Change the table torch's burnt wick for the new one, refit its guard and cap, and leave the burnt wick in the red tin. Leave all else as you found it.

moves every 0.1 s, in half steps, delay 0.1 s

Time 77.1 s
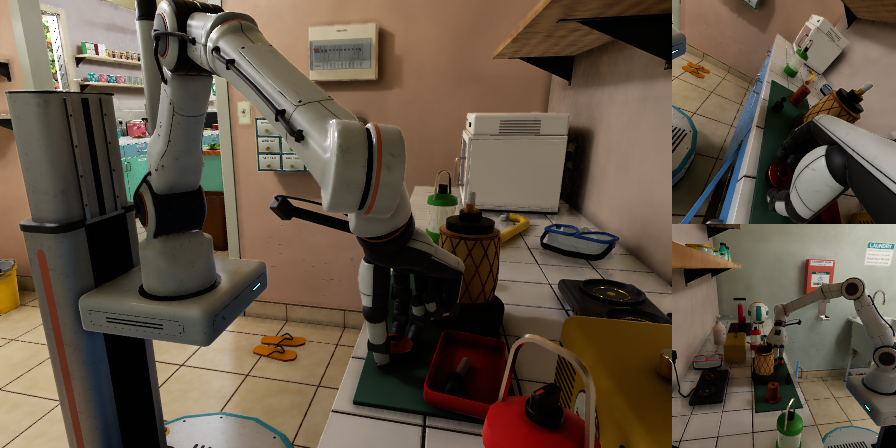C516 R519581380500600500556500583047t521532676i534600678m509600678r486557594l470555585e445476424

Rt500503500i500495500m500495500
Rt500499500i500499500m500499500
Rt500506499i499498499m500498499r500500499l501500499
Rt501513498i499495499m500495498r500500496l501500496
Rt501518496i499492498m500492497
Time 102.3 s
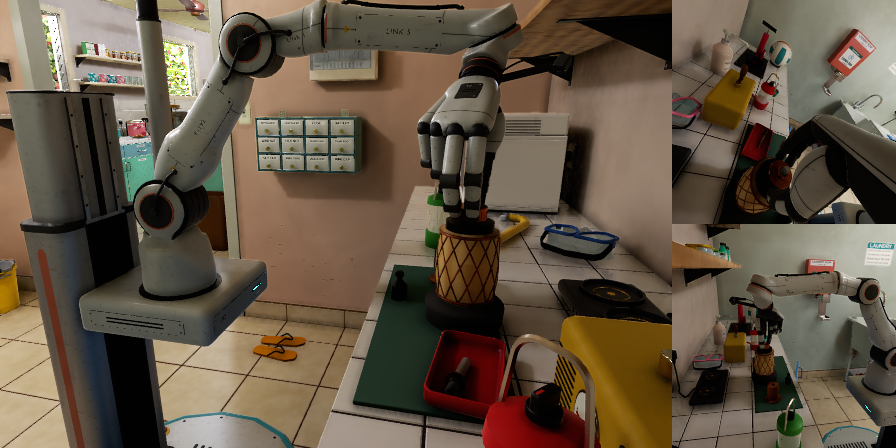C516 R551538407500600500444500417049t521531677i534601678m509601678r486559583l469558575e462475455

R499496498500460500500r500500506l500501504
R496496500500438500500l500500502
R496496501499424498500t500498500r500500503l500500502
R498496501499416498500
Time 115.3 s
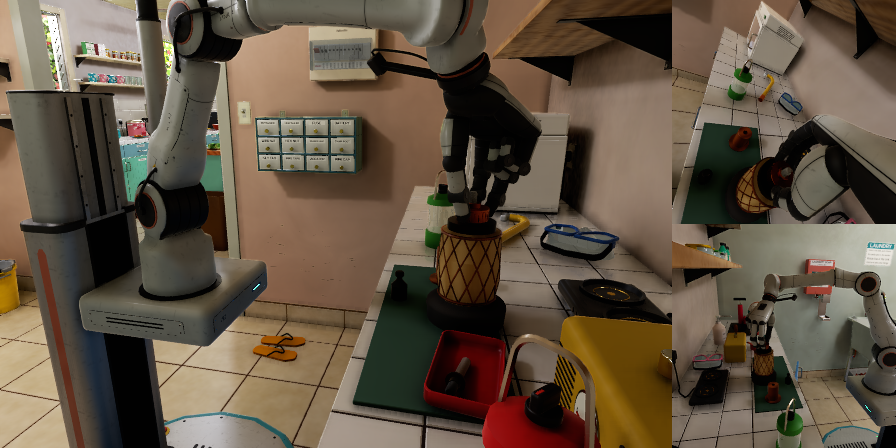C516 R551539407499600501580501560037t516538676i535595678m509597678r486561579l469559572e444468442

R496508500499562496500t514534489
R496510500499562496500
R497512497499562498500t517534489m499479492
R497512497499562498500
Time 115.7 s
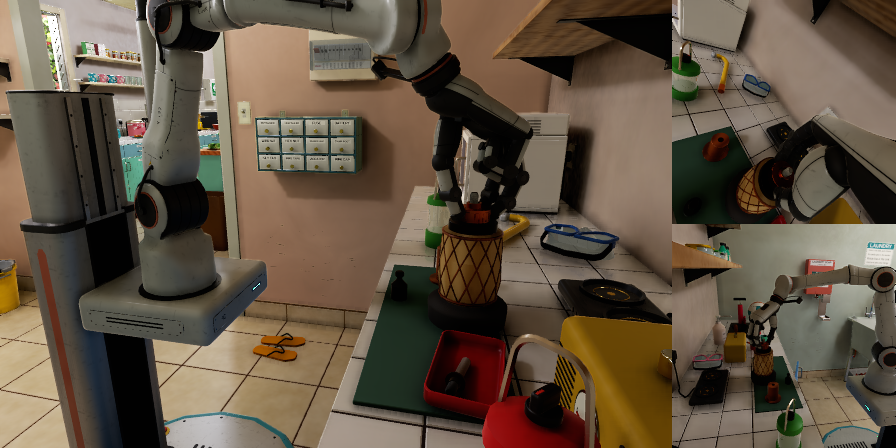C516 R551539407500600501598500519036t512539675i535595678m509598678r486561579l469559572e433463451

R495512498497558499500t519534489
R496512500498556501500t521534489
R494512502501554502500
R494512502500552500500t524534489i496482494
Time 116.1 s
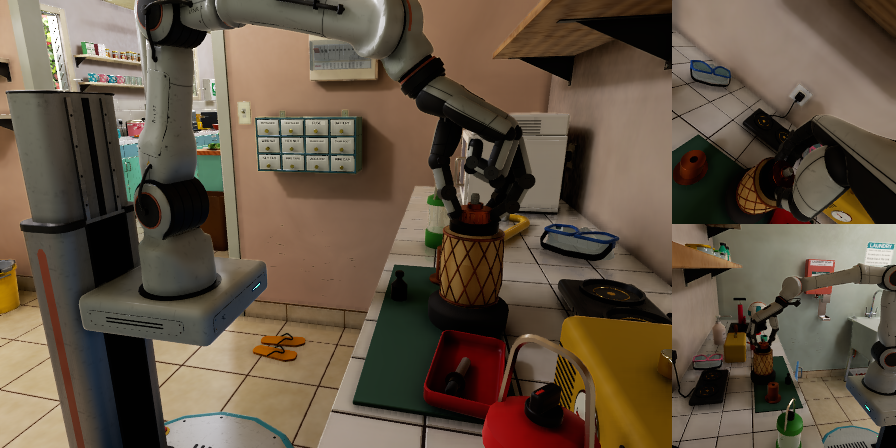C516 R551540407501600500598499482036t511539675i535594678m509599678r486561579l469559572e426462457

R494512502500548500500t527535489m499478492
R496512501501540502500
R498512501499524503500t530536489i496483495m498478492
Rt531536488
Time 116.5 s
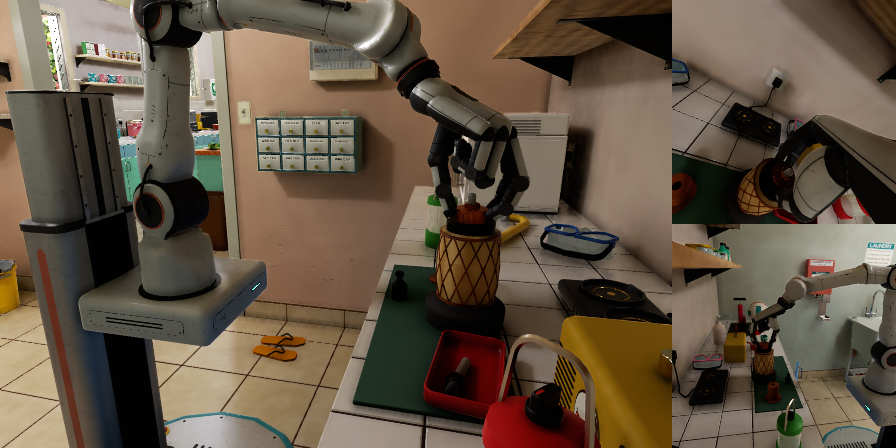C516 R551540407501600500586499449035t508539674i535593677m510598678r486561579l469559572e424461459

hold
hold
hold
hold
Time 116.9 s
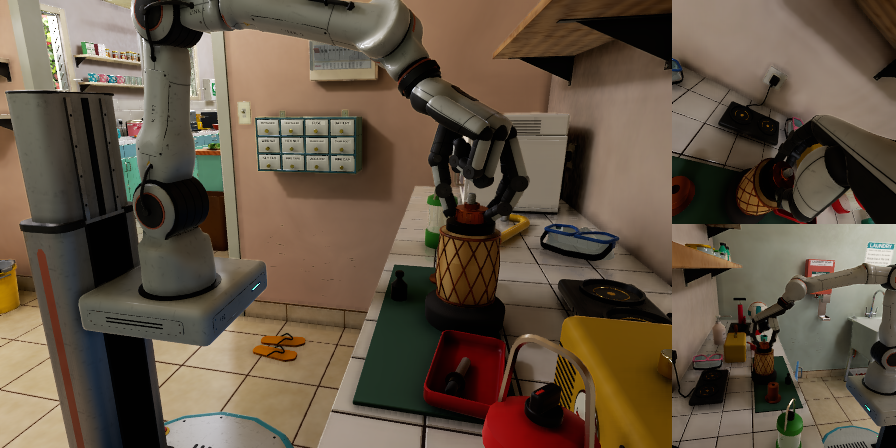C516 R551540407500600499585499447036t509539675i535593677m509598678r486561579l469559572e424461459

hold
Ri496482494
hold
hold
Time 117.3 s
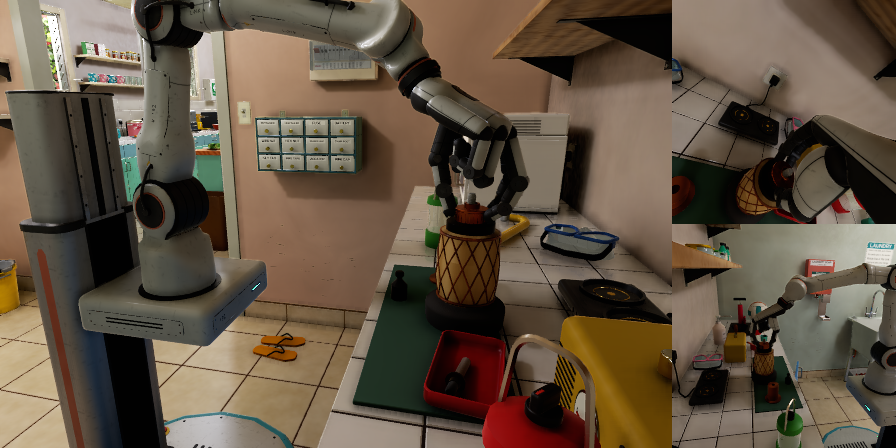C516 R551540407500600499585499447036t511538675i535593678m509597678r486561579l469559572e424461459

hold
hold
hold
hold
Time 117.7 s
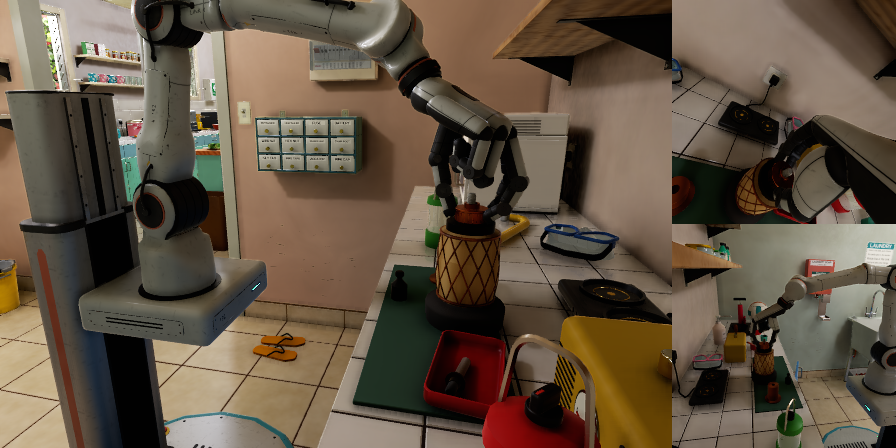C516 R551540407500600499585500447036t513538675i534594678m509597678r486561579l469559572e425461459

hold
Ri495480494
hold
hold
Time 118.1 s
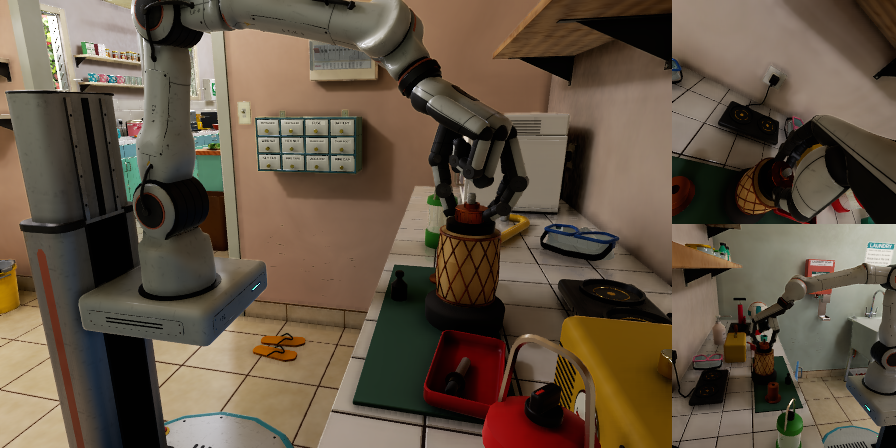C516 R551540407500600500585500447037t514538675i534594678m509597678r486561579l469559572e425461459

hold
R498506501500502500500
R498500501500496500500t516529492i498485496m499485495
R500498500t505510499i499495499m500495499
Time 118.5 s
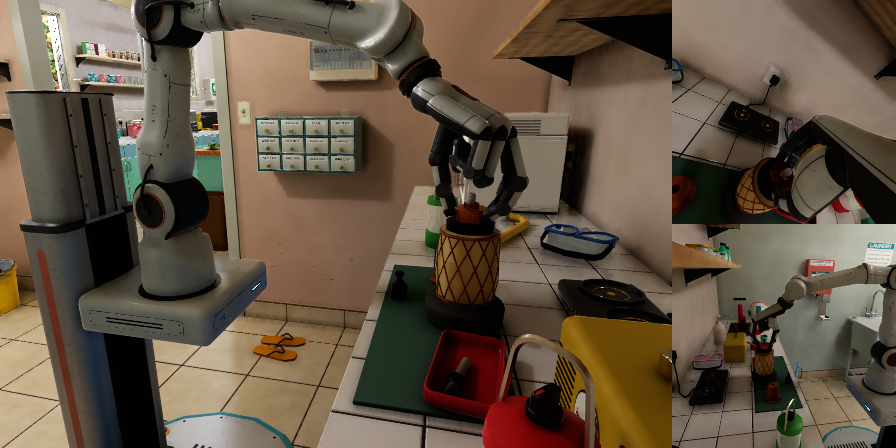C516 R551540407500600500585500448037t516537676i533595678m508596678r486561579l469559572e425461459

R502500499499502498500t496500500i500500499m501502500
Rt496500500i500501500m501502500
Rt498500499i500502500m500503499
Rt499499499i500502500m500503499
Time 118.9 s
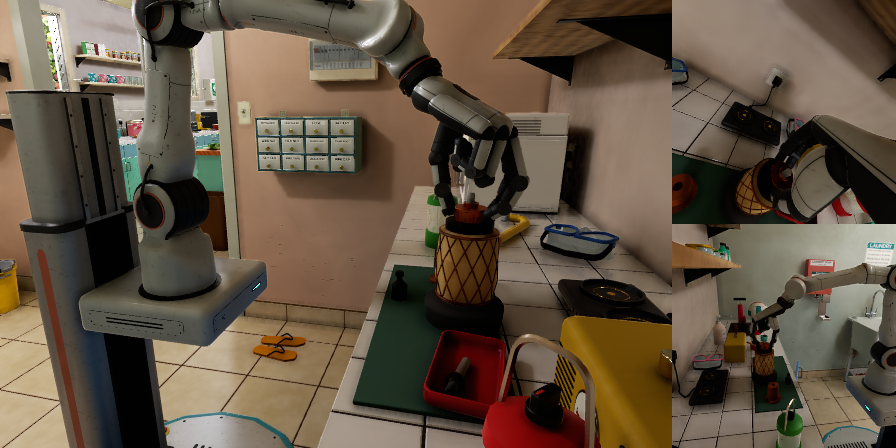C516 R551539407500600500586500450042t516534676i533596678m508598678r486561579l469559572e425461459

Rt500496500i500505500m500506500r500499502l500499502
R497500499t503495500i500505500m501504500
Rt505496501r500497509l501497507
Rt505499501r500498506l501499504
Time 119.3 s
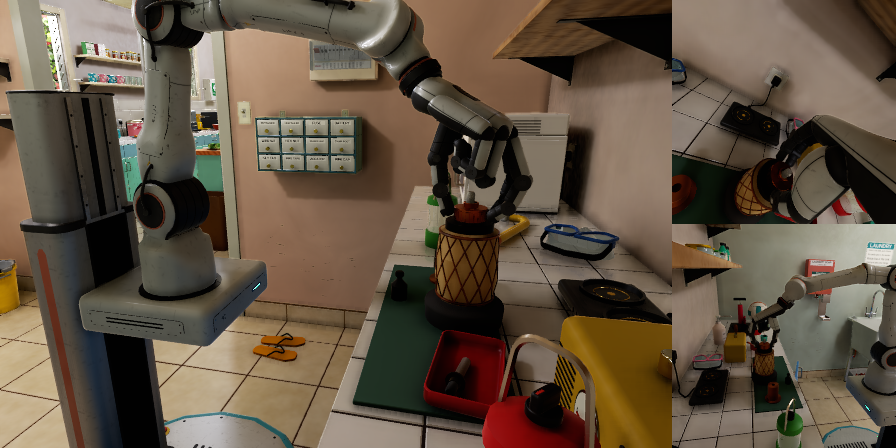C516 R551540407500600500586500449051t516530676i533601678m508603678r486560581l468558574e424461459

R497496499t503499500i500503500m500502500l501498507
R498488501500506500500r500500503l501499506
R498478501500516500500t501499500
R498468501500534500500r500500503
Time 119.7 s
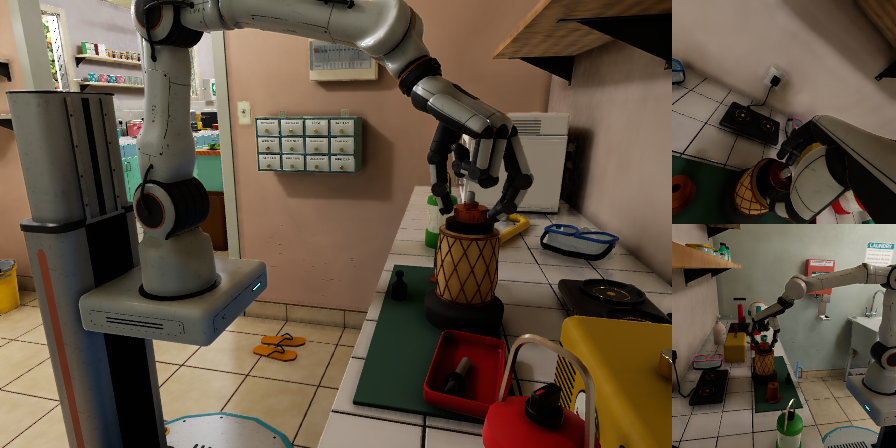C516 R551539407500600500585500447055t521528676i533605678m509605678r486558588l469555582e424461459

R498460501502550499500t500502500i500497500m500497500r500499504l501500501
R498450501500558500500t500505500i500495500m500495500r500499504
R493446505499558503500i500495500
R471446524499552503500t500504500i500496500m500496500
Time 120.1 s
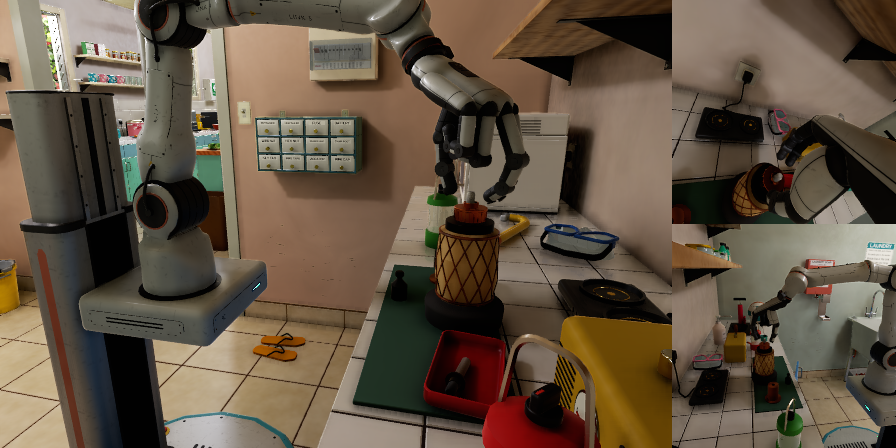C516 R551530407501600501562500422051t521530676i533602678m509602678r486557593l470555584e426461459

R446452543501548502500t500503500m500498500
R431484555501550502500t501514497i500493498m500493498r500501497l500501498
R428524558501554502500t500501500i500499500m500499500r500501500l500500501
R439558552501558504500m500501501r500500501l500500501
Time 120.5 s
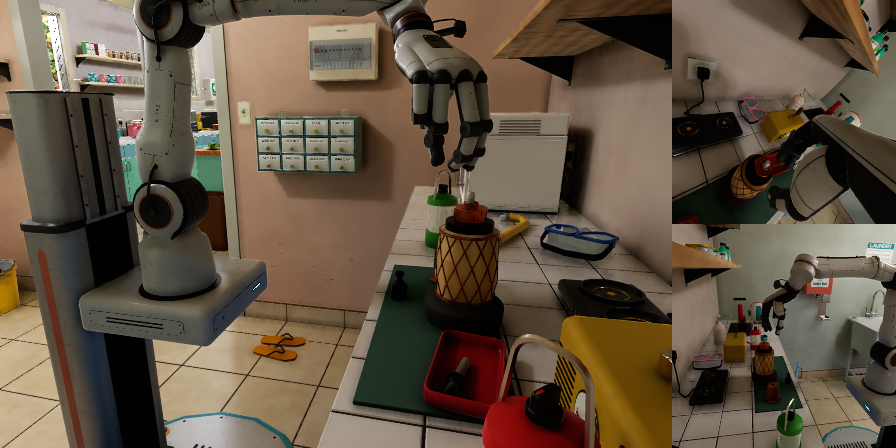C516 R541522415502600500527500404039t522537676i533597678m509597677r486557593l470556584e423461462

R449580541502560506500i500503501m500503501
R464594529502560506500
R472602522503560503500
R481604516503554503500
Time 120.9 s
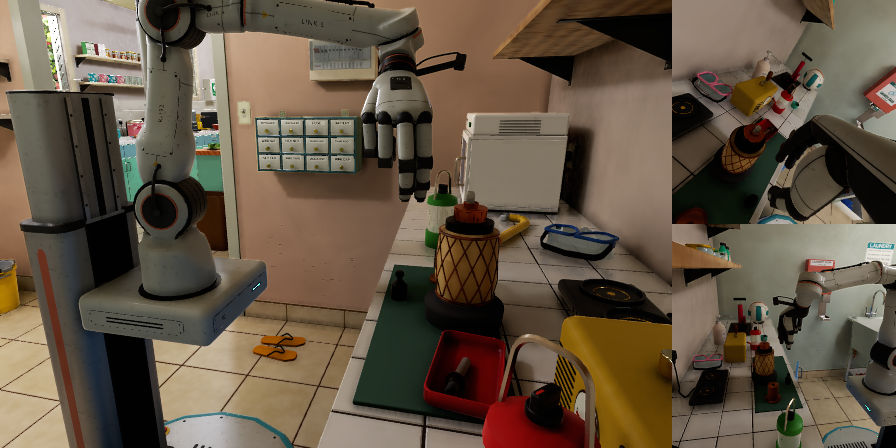C516 R530537424502600499482499402042t521535676i533598678m509598678r486557594l470556585e427461462

R488598509501546504500
R493578505501534504500
R494556502503522503500
R496532500503512501500
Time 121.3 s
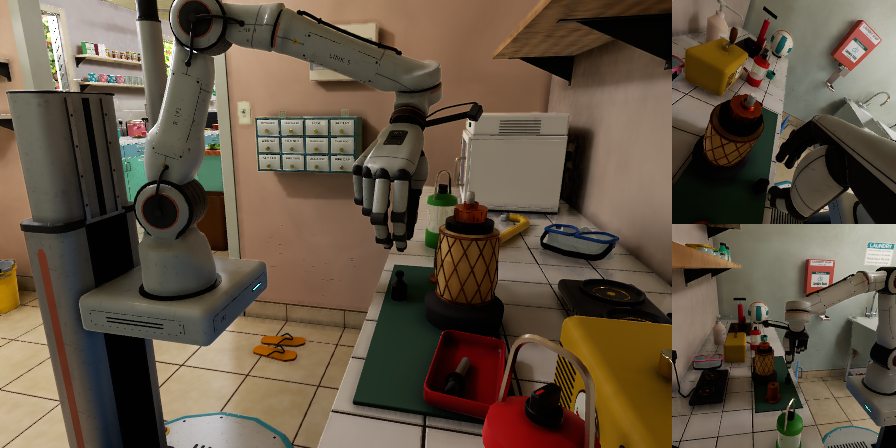C516 R527558427501600499449499414042t521535676i533598678m509598678r486557594l470556585e440464462

R497516499
R498508501
R498506501
R497504499
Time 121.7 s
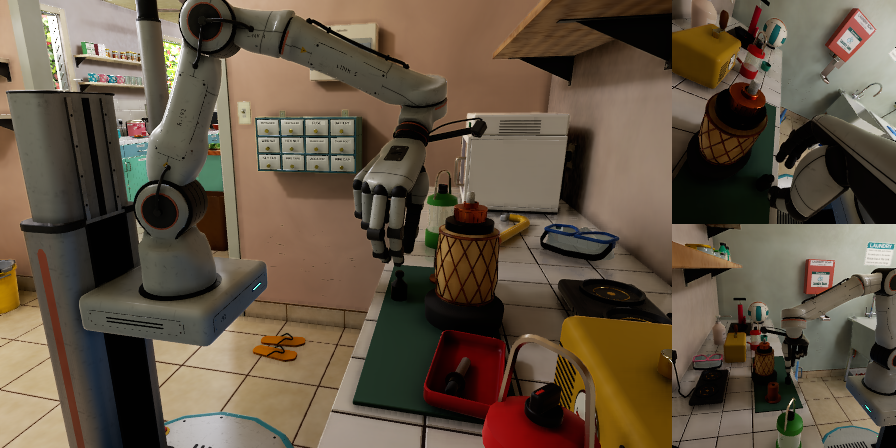C516 R527563427500600500444500417042t521535676i533598678m509598678r486557594l470556585e443465462

hold
R497498499
hold
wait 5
R497510497t500503500i500499500m500499500
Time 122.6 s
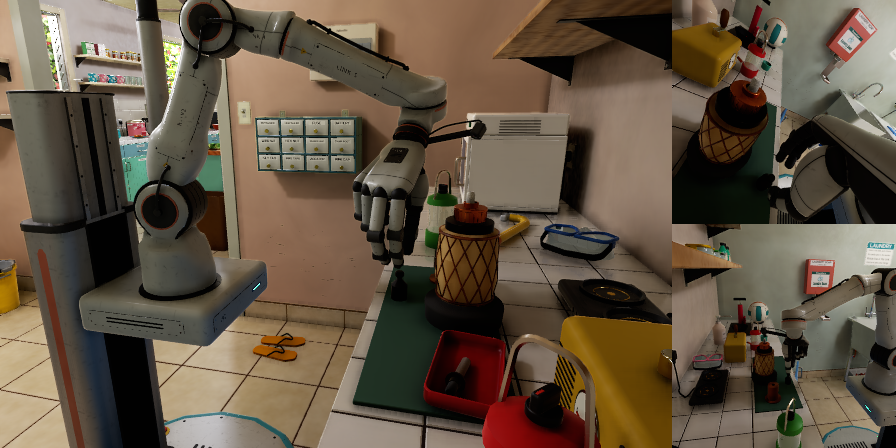C516 R527564427500600500444500417042t521535676i533598678m509598678r486557594l470556585e443465462

R497524497t501509498i500496499m500496499r500500498l500500498
R497534497t500503500i500499500m500499500r499500500l501500500
R497540499t500498500
R497542499t499496501r500500501l500500501
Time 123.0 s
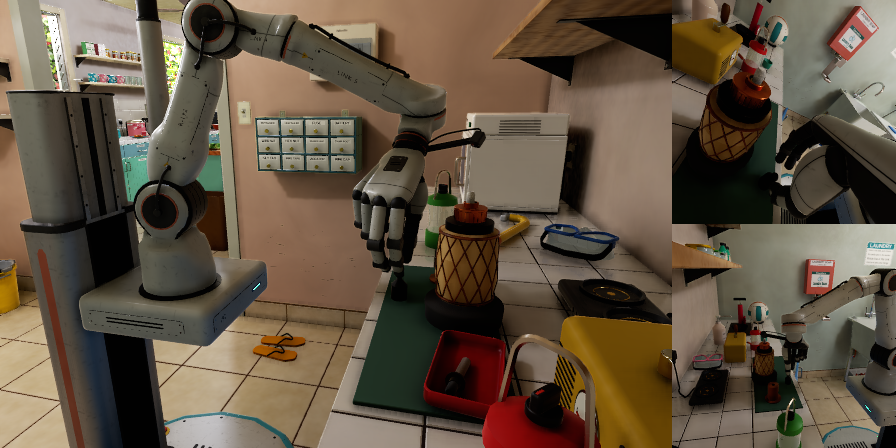C516 R527568426500600500444500417034t522541675i533596678m509596677r486557593l470556584e445466462

R499538498
R497530499
R496524501
R498512501
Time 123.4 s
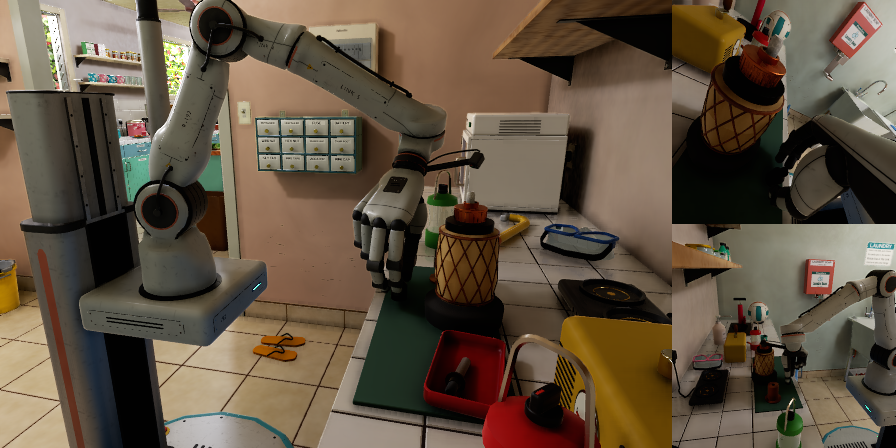C516 R527577426500600500444500417039t521537676i533597678m509597678r486557594l469556585e448467461

hold
hold
Rt500503500i500498500m500498500
Rt500505500i500495500m500495500
Rt500505500
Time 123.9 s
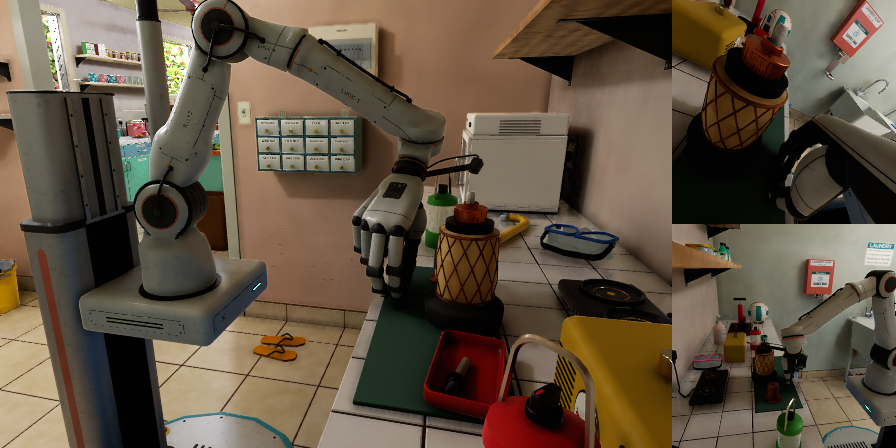C516 R526579426500600500444500417038t521537676i533596678m509597678r486557594l469556585e449468461

Rt500504500i500495500m500495500
Rt500504500i500495500m500495500
Ri500495500m500495500
Rt500504500i500495500m500495500
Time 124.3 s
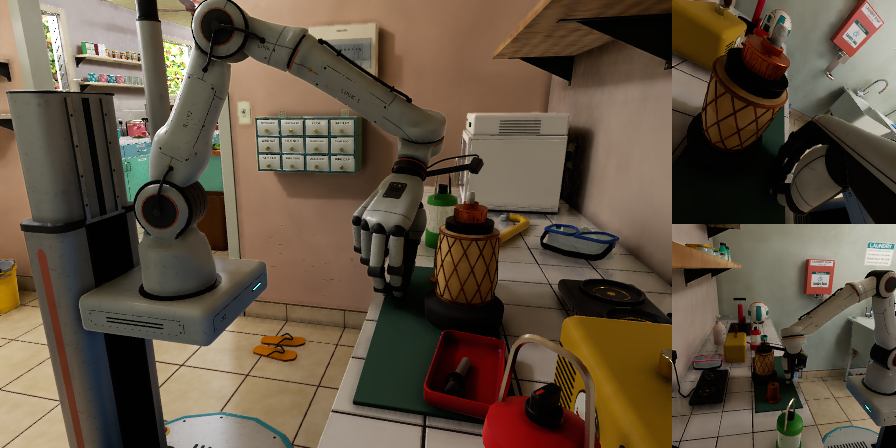C516 R527579426500600500444500417026t521543677i533590678m509590678r486557594l469556585e449468461

Rt500499500i500501500m500495500
Ri500501500m500495500
Rt501510497i499494498m500497498r500500499l501500499
Rt502519495i499490497m500495497r500500496l501501496
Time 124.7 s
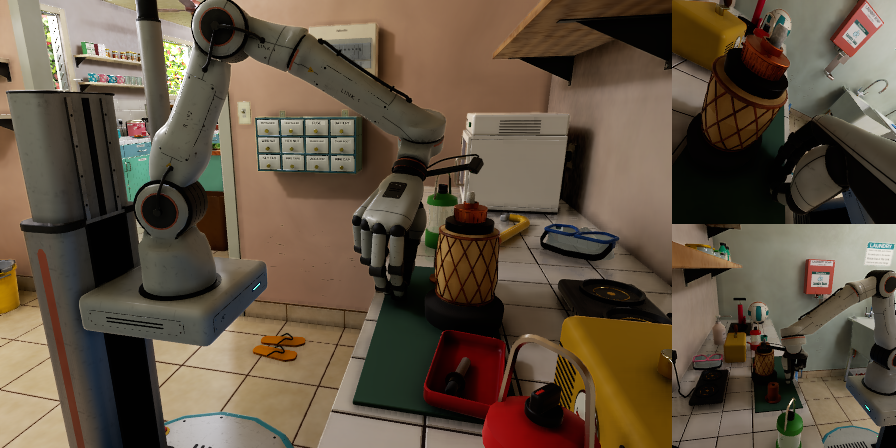C516 R527579426500600500444500417024t521542677i534589678m509585678r486557594l469556585e448468461

Rt501514497i499493499m500498498
Rt501514497i499492498m500495498r500500496l501501496
Rt502516496i499491497m499493497r500500496l501501497
Rt502517495i498490497r500500496l501501497
